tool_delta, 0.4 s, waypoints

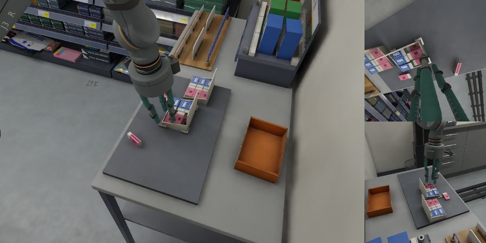R -31 567 478, 17 98 8, 5 7 -100, 39. Camera 1483, 3 78 62, 100 -4 0

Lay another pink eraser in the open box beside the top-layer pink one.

R439530486508479442505
